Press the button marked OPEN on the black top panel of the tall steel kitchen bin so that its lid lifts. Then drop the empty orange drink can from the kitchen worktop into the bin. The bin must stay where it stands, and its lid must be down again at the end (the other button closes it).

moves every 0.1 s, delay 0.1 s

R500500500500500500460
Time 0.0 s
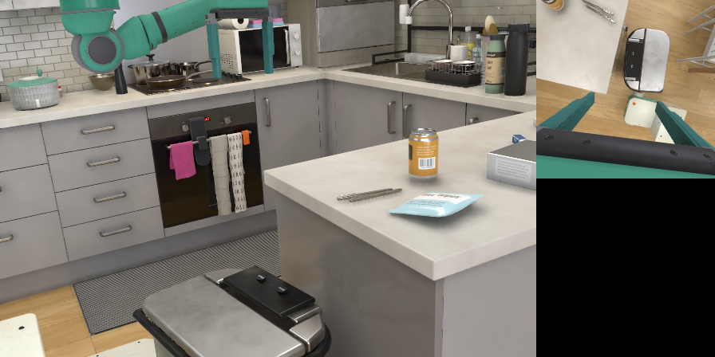C518 R483541577498600492416494445128e480496676

R499506498500500500460
R498516495499501499460
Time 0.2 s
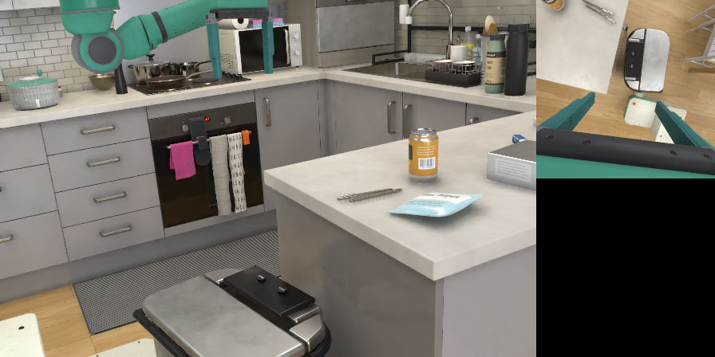C518 R483542576498600492416494445096e481497676

R497528492498501498460
R496538490497502497460e504522503
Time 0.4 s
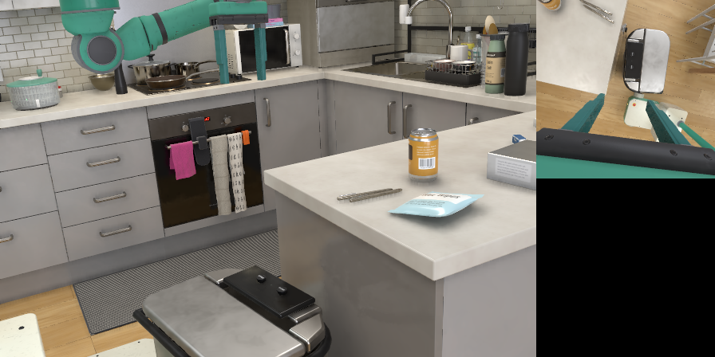C518 R483546575499600491416494446074e481499675

R496545487495502496460e503526504
R495548486494501495460e503532505
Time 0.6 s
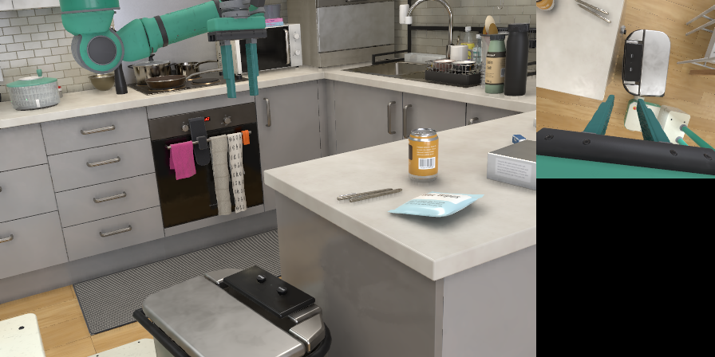C518 R481558572502599487415495448019e483506676

R496550485493501494481e502536505
R497551485493501494500e501537505
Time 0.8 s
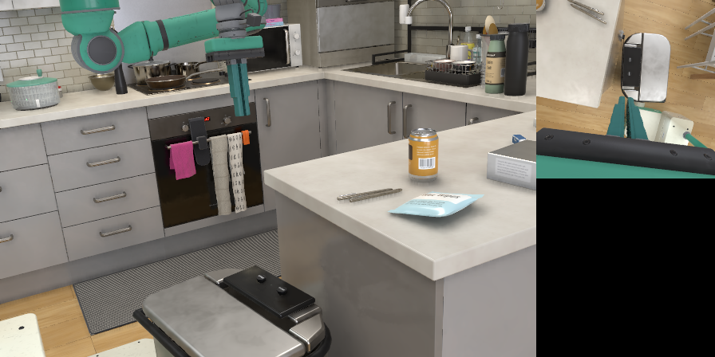C518 R480569569506598482414496449000e483514677

R498551485492501494500e499539505
R500550484492501494500
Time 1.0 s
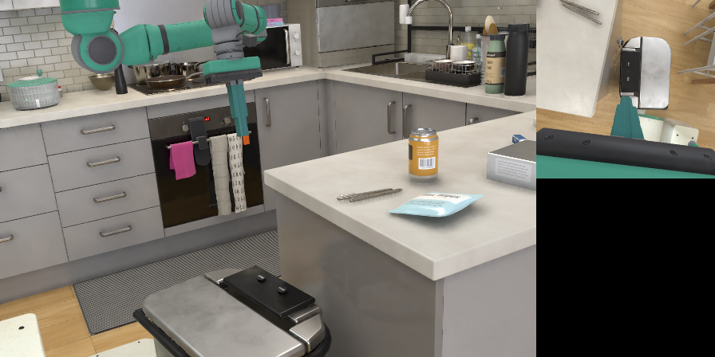C518 R480580565510597477414497450000e483522677

R501550485491500493500
R502550485491500493500
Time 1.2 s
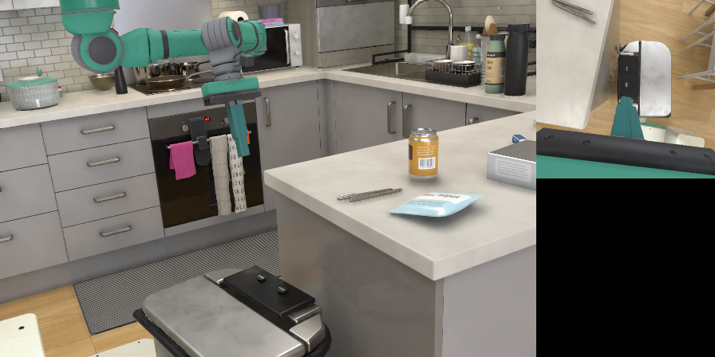C518 R480588562513595472413497450000e483527678

R502550486492500494500
R503550486492499494500
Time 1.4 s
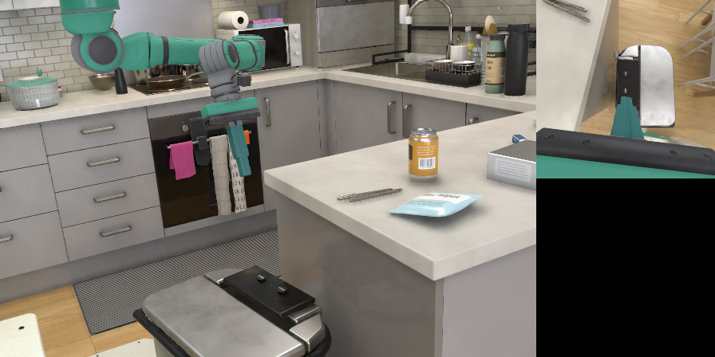C518 R480599559517592466413498450000e482537679

R505550486492499494500
R506551486493500495500
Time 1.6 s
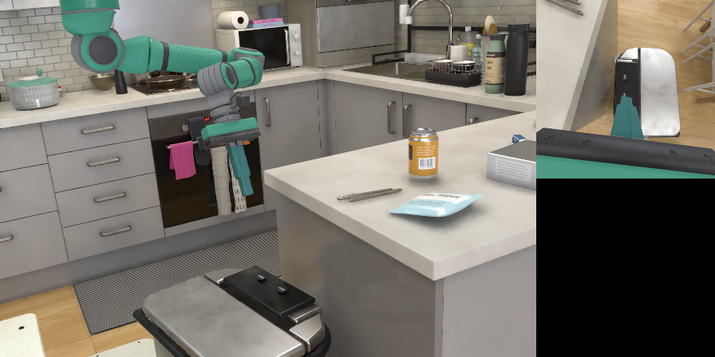C518 R481610556521590461414499450000e479547680

R507551487495500496500
R508551488496500496500
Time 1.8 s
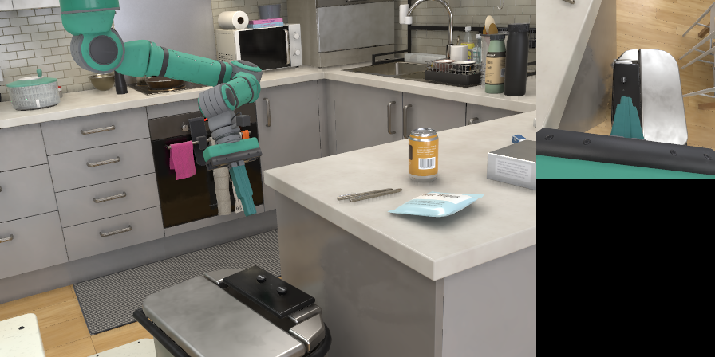C518 R482622553524587457413499450000e476557680

R508549489497500497500
R507546490498500498500
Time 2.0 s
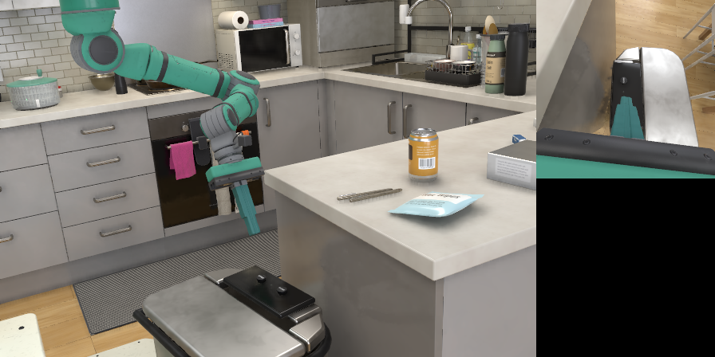C518 R484635549526585454413500450000e472568679

R506538492
R505529494
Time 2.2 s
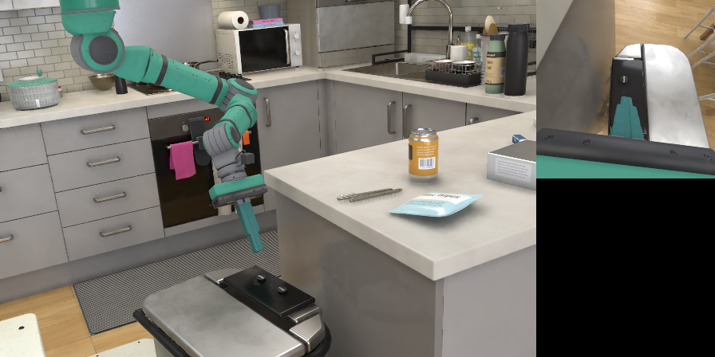C518 R485644547526584453413500450000e470573677

R504518497
R502507499
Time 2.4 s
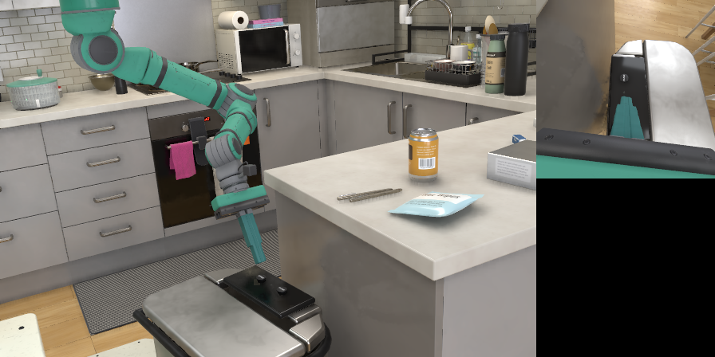C518 R485648546526584453413500450000e470574676

hold
hold
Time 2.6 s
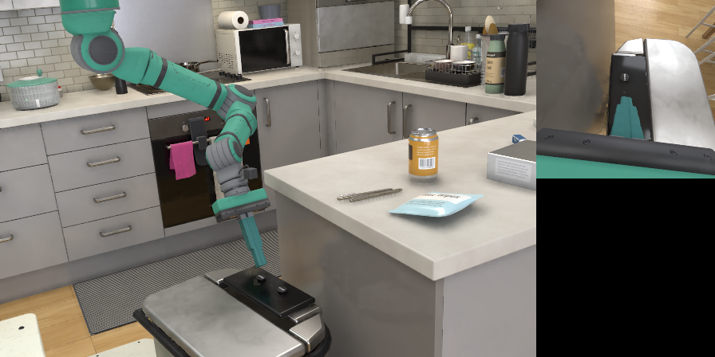C518 R485649546527584453413500450000e470575675

hold
hold
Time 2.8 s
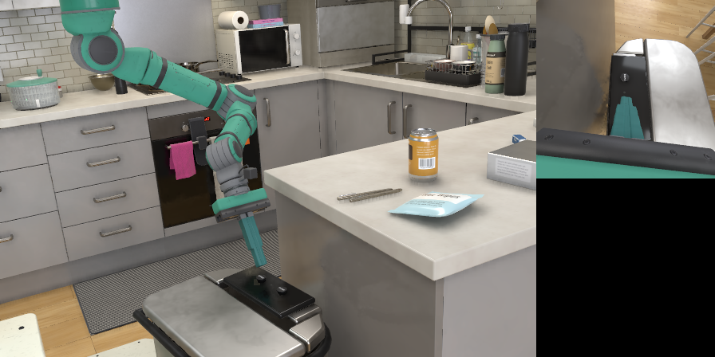C518 R486648546527584453413500450000e470575675

hold
hold
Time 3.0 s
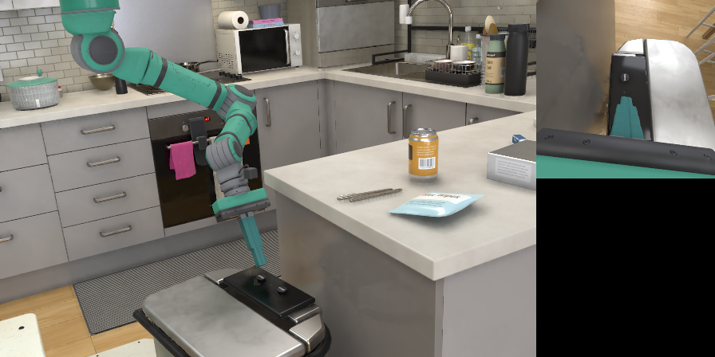C518 R486648546527584453413500450000e470575675

hold
R500505500
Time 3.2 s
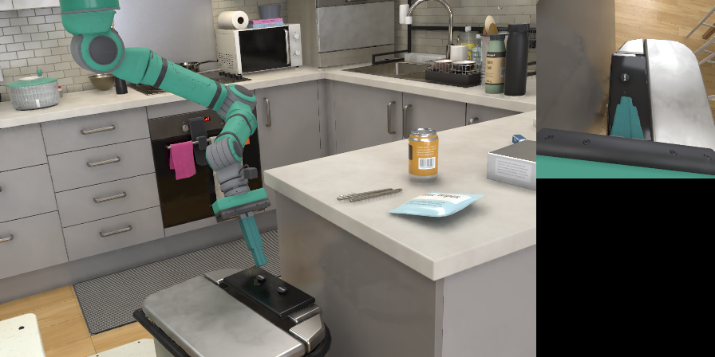C518 R486648546527584453413500450000e470575676

R500511500500501500500
R500513499e495509499
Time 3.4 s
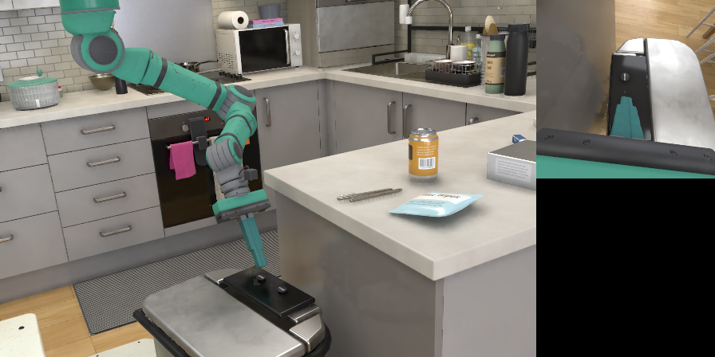C518 R486651546527584453413500451000e469576675

R499513499e494510499
R499510500
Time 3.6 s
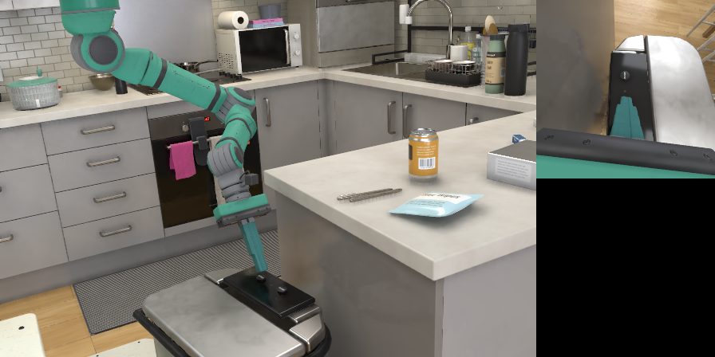C518 R486653546526584453413500451000e469577675

R500508501
R500507500
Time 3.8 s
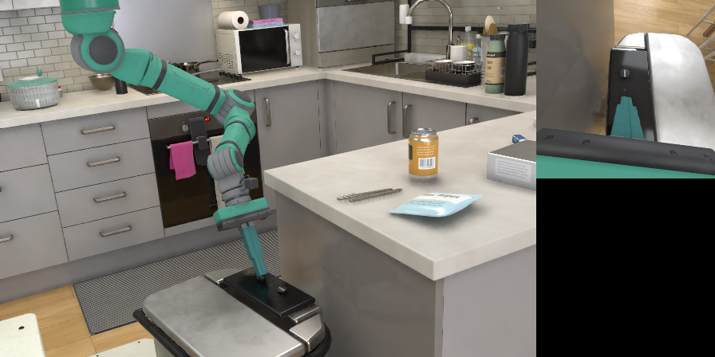C518 R486655546526584453413500451000e468579675

R500506499
R500506499
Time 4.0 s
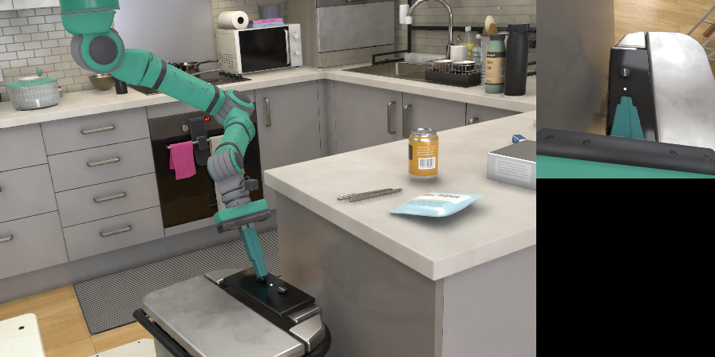C518 R485656546527584453413500451000e467579675

hold
hold
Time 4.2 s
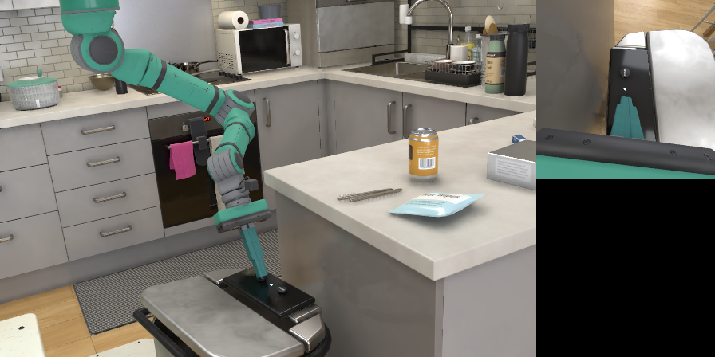C518 R485656546527584453413500451000e467579675

hold
R500500499
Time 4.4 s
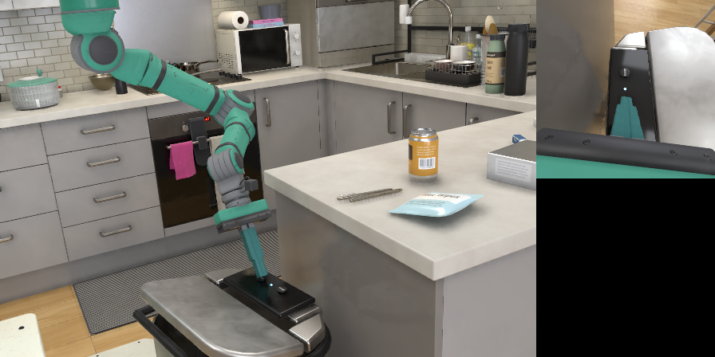C518 R485656546527584453413500451000e467579675

R500493499
R501481499
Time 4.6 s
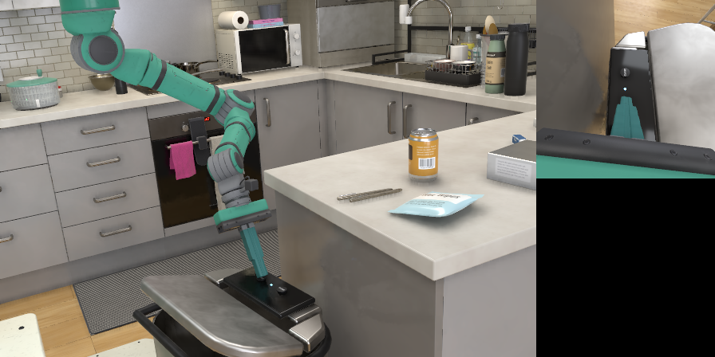C518 R486655546526584453413500451000e468579675

R502470499
R502459499
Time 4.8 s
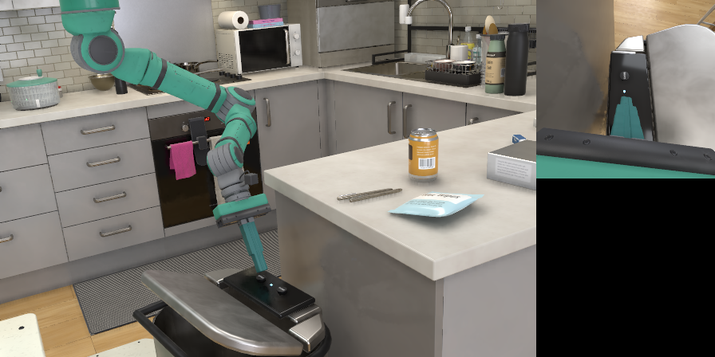C518 R486648546526584453413500451000e470575675

R502451497e513477500
R503447497
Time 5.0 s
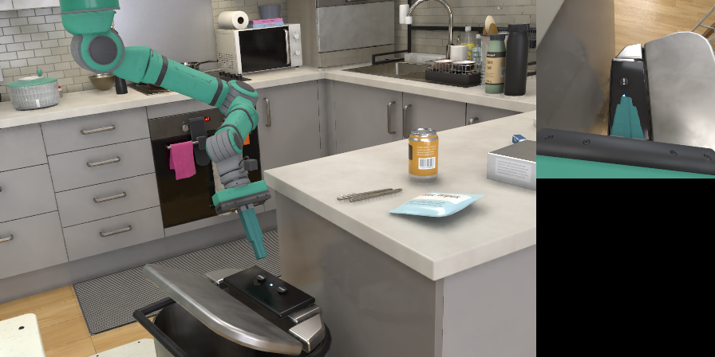C518 R486640546527584453413500451000e472572675

R503446497
R503445498500499500500
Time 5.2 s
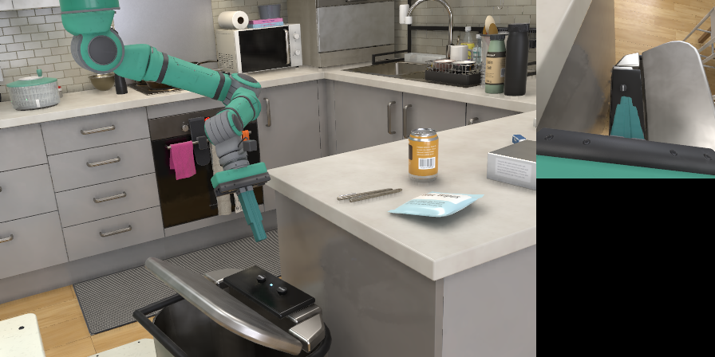C518 R487626545527584453413500451000e476563675

R503445498
R505446498500498500500
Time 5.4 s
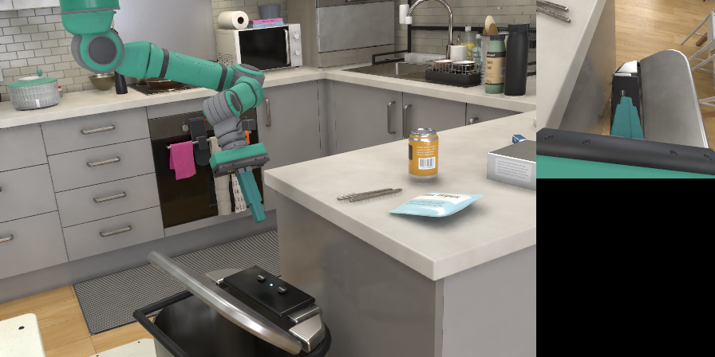C518 R487617545527584453413500450000e478559674

R507446498499497500540
R512447500499495499540
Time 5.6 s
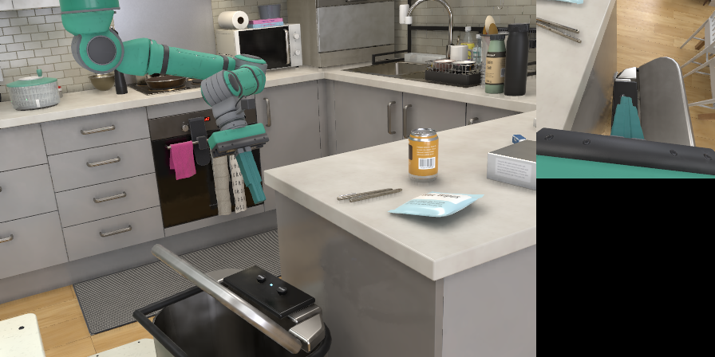C518 R489602544528584453415500448000e482548673

R517448502500493499540
R523451504500492500540
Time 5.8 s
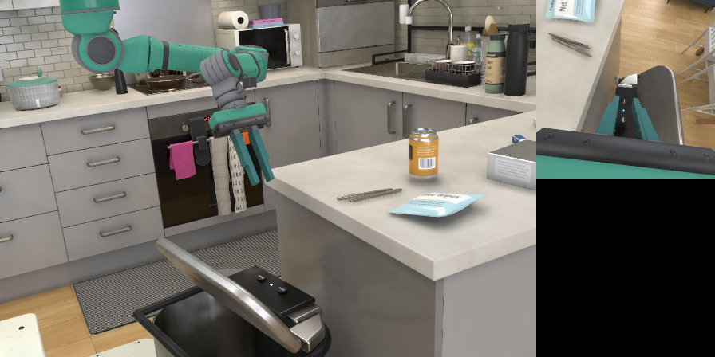C518 R491593544531584454417500445040e483545673

R530454507499490499540
R537460509499489499540
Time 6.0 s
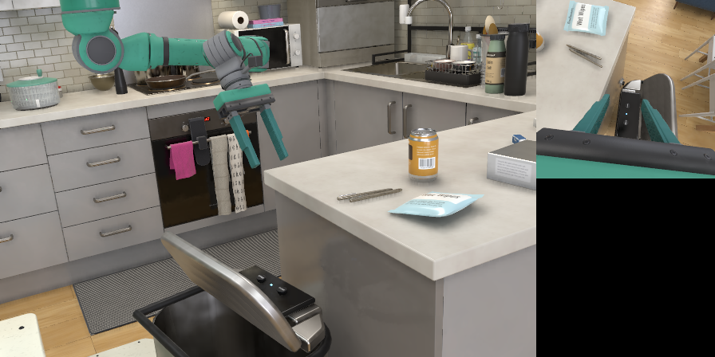C518 R497582545533583456420500440079e485538672

R543467511499488499540
R547475514499487498521
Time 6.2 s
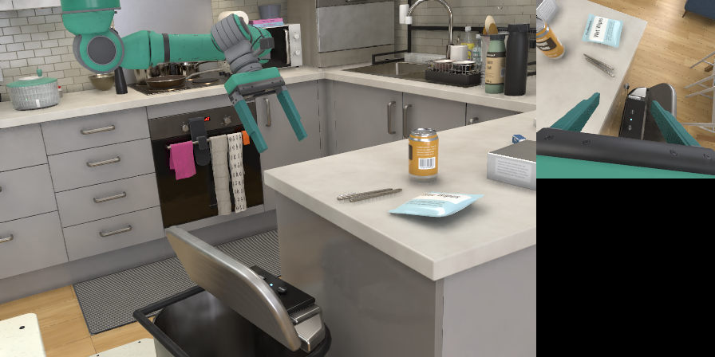C518 R509572548539583459428500431120e485530672

R550482515499487498500
R553488515499487498500
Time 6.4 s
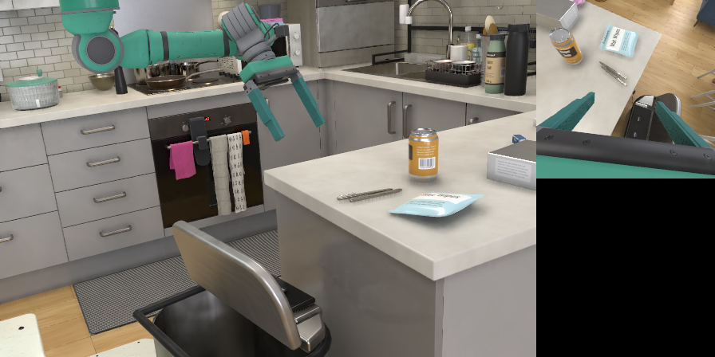C518 R517569550543582462433500426128e485529673

R553492515499488498500
R553495515499488497500
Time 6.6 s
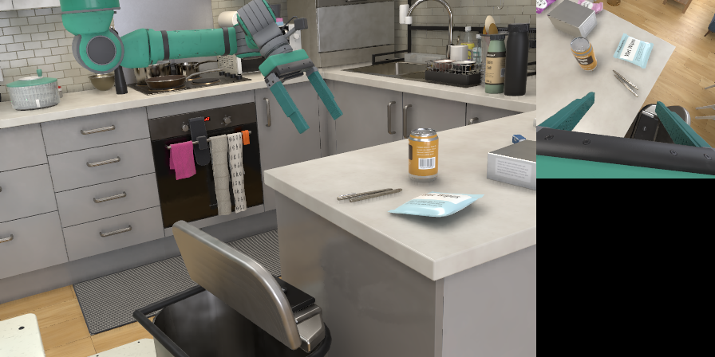C518 R531567554547581466442500419128e485527672

R555496517499488497500
R556498519499489497500
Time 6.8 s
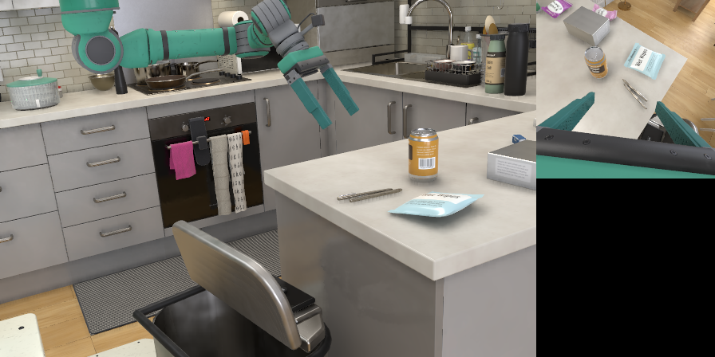C518 R543566557551580470449500414128e486527671

R555500519499489497500
R551503516499491498500
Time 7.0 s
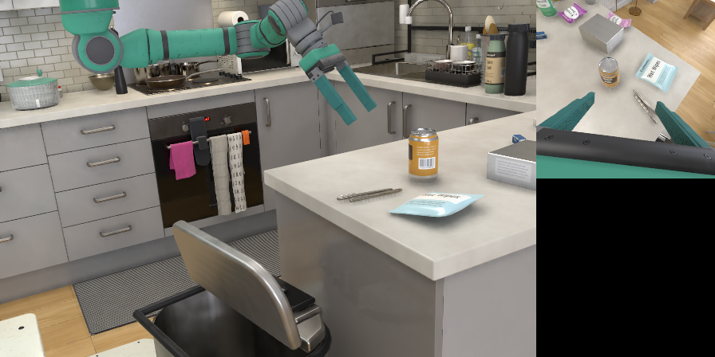C518 R555566561555579474457500410128e486527669

R546506513499493498500
R536508511499494497500
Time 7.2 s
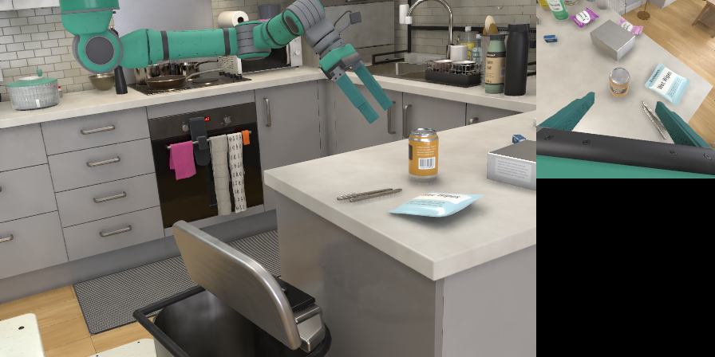C518 R563566563556579476460500408128e486528668

R525508506499496498500
R513505502
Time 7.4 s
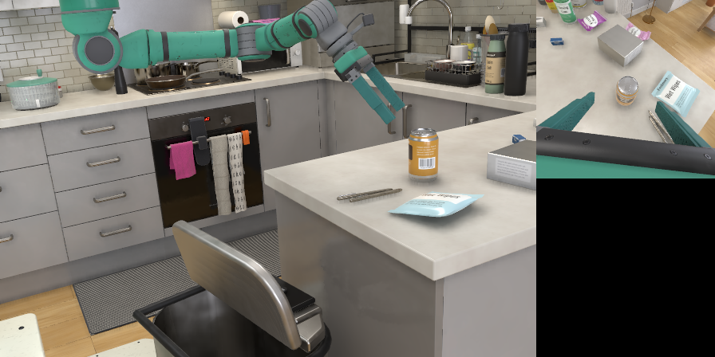C518 R571568565558578478465500406128e487530666

hold
R499500500
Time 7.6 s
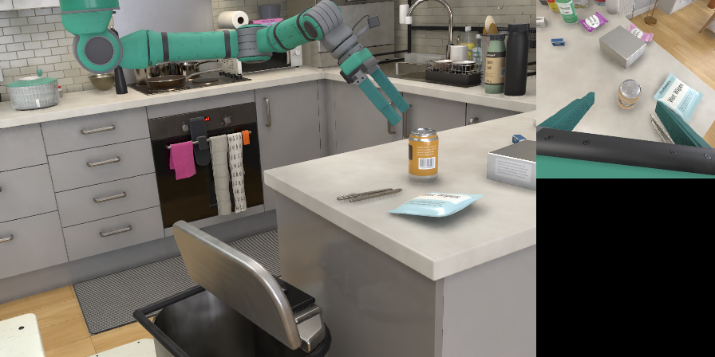C518 R572569565559578478465500406128e487530666

hold
R501502499
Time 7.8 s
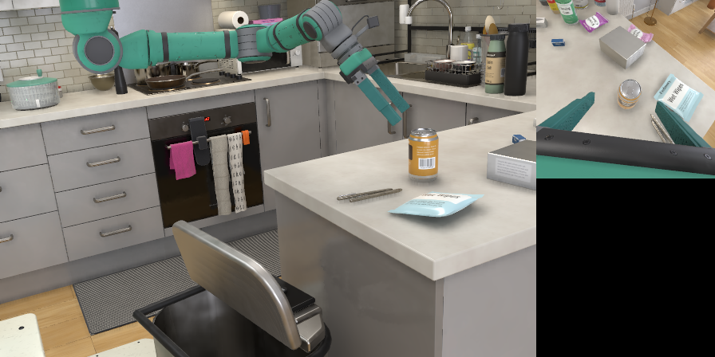C518 R572569565559578478465500406128e487530666

R507509496
R513518492500500499493
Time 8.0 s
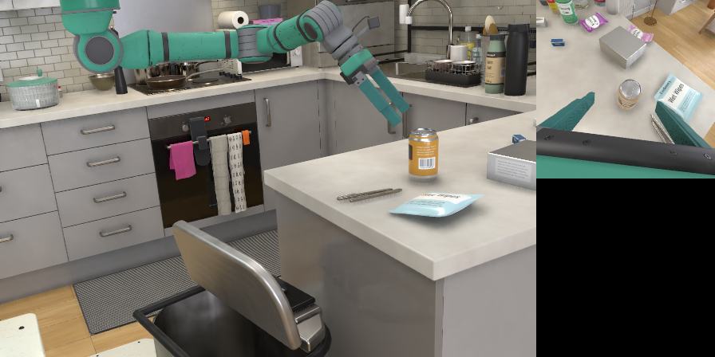C518 R574571564559578478465500406128e488531665

R519529488e504510483
R522535486500501500476e505513479
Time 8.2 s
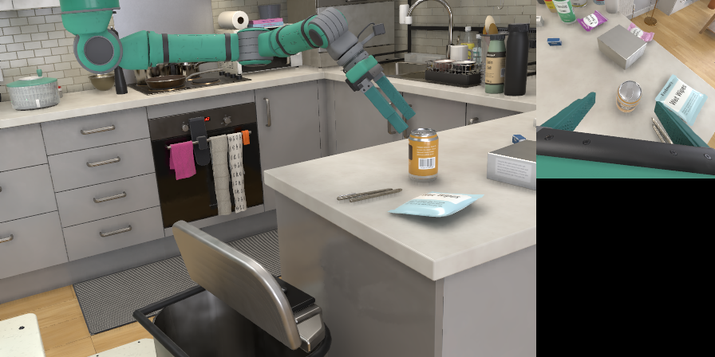C518 R578577562559577478465500406121e488533661

R522535487
R520532489500501499490
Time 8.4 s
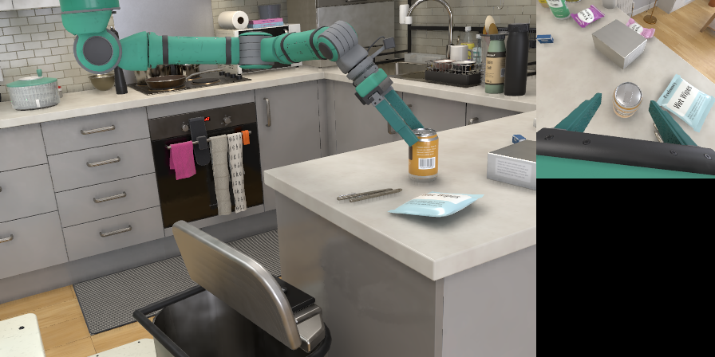C518 R582584559558578477464500407101e489536656

R515526493
R510519496
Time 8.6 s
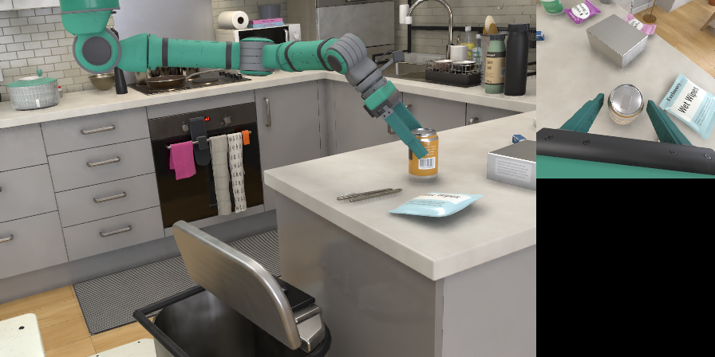C518 R586591557559578477464500407090e489540653

R505510498500500500500
hold
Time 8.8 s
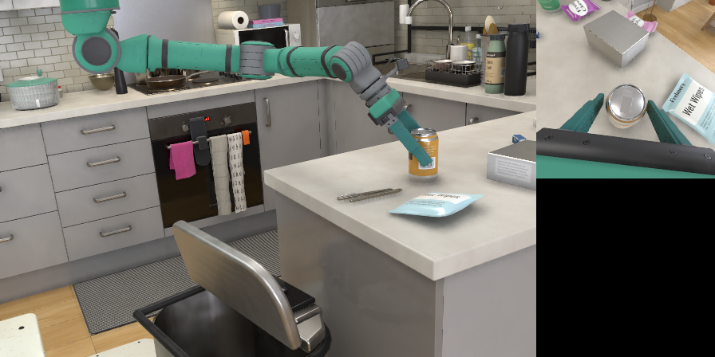C518 R587593556559578477463500407090e489541652

hold
R500499500500500500471
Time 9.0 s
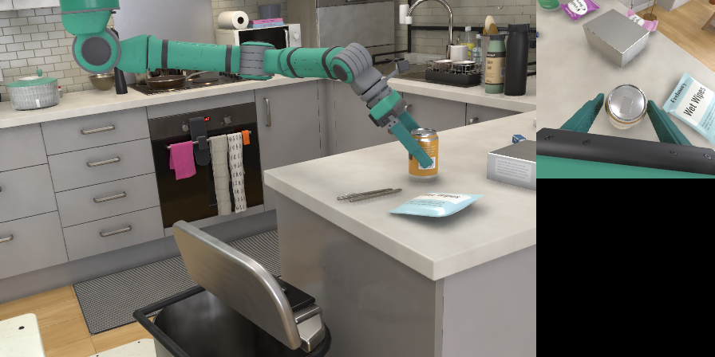C518 R587593556559578477464500407090e489541651

hold
R500500500
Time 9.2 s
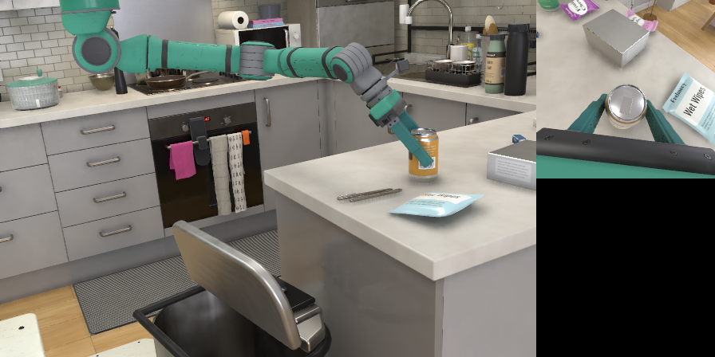C518 R587593556559578477463500407065e489541651

hold
hold
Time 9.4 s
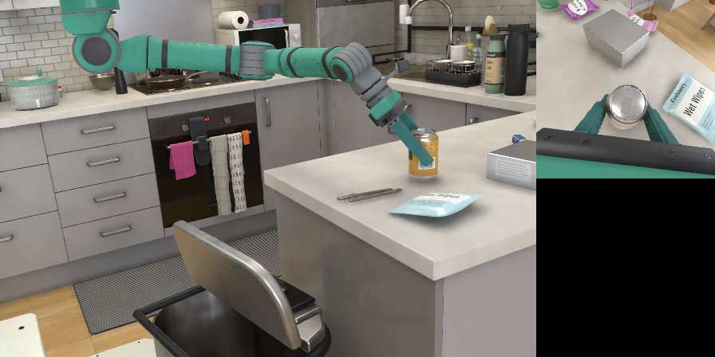C518 R587593556559578477463500407065e489541651

hold
R499489500
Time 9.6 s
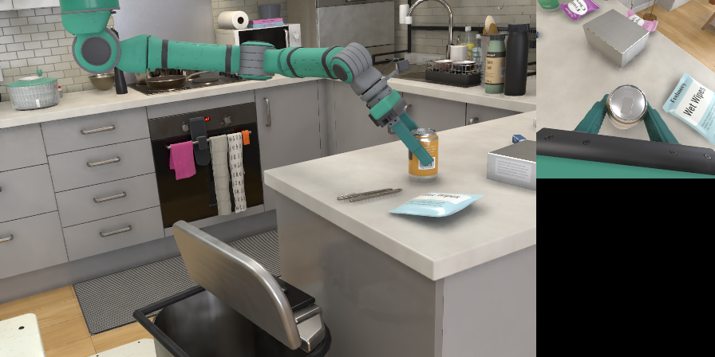C518 R587593556559578477464500407065e489541651

R497477499
R493465498
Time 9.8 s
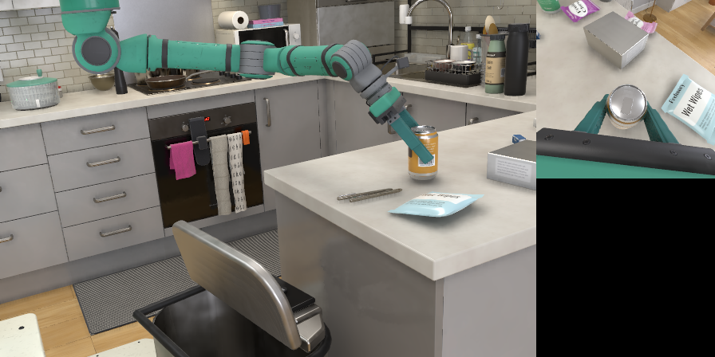C518 R587590556559578477464500407065e489540651

R488459496500501500500
R479458493500502501500
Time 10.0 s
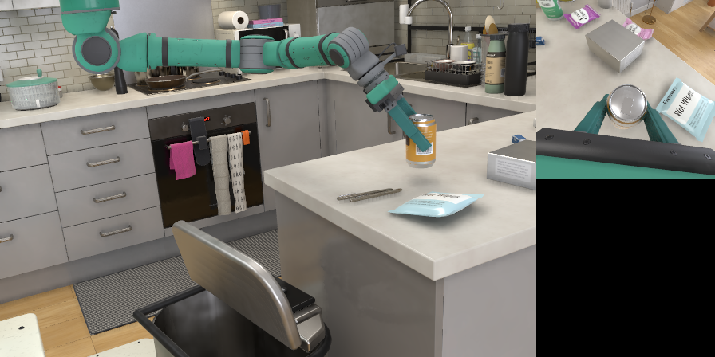C518 R585582555559578477463500407065e490537652

R468465488501503502500e500478507
R458478484501504502500e499484508
